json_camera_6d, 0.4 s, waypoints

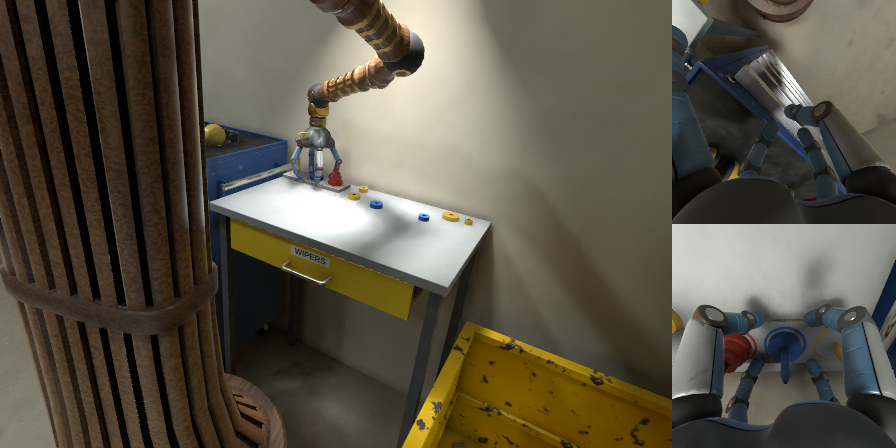R -79 -180 1475, -8 91 41, -22 -42 88, 98, tips 0 -50 179, 51 0 179, 0 67 179, -63 0 179. L -579 -272 1239, -8 91 41, -42 34 -84, 20, tips 0 14 179, 140 0 161, 0 -26 179, -45 0 179. Base. Camera 1342, 8 -91 -41
{"right": {"position": [-0.079, -0.180, 1.475], "rotation": [-0.972, 0.020, -0.232, -0.219, -0.416, 0.882], "gripper": 0.098, "thumb": [0.000, -0.050, 0.179], "index": [0.051, 0.000, 0.179], "middle": [0.000, 0.067, 0.179], "ring": [-0.063, 0.000, 0.179]}, "left": {"position": [-0.579, -0.272, 1.239], "rotation": [0.902, 0.243, -0.358, -0.425, 0.342, -0.838], "gripper": 0.020, "thumb": [0.000, 0.014, 0.179], "index": [0.140, 0.000, 0.161], "middle": [0.000, -0.026, 0.179], "ring": [-0.045, 0.000, 0.179]}, "base": [0.000, 0.000, 0.000]}

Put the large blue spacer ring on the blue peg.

{"right": {"position": [-0.077, -0.193, 1.469], "rotation": [-0.970, 0.027, -0.240, -0.229, -0.418, 0.879], "gripper": 0.084, "thumb": [0.000, -0.049, 0.179], "index": [0.050, 0.000, 0.179], "middle": [0.000, 0.054, 0.178], "ring": [-0.050, 0.000, 0.179]}, "left": {"position": [-0.579, -0.272, 1.239], "rotation": [0.902, 0.242, -0.358, -0.425, 0.342, -0.838], "gripper": 0.020, "thumb": [0.000, 0.014, 0.179], "index": [0.140, 0.000, 0.161], "middle": [0.001, -0.026, 0.180], "ring": [-0.045, 0.000, 0.180]}, "base": [0.000, 0.000, 0.000]}
